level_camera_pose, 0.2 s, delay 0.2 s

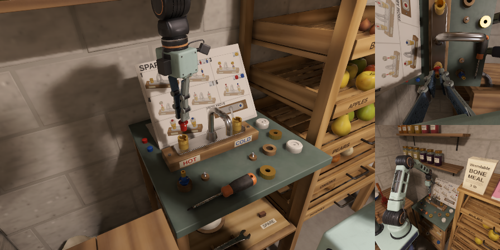R -41 306 548, -1 100 1, 66 1 -75, 12. Base. Camera 474, -4 54 84, 100 8 0
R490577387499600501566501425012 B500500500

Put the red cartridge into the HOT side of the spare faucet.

R488581385499600500566501425000
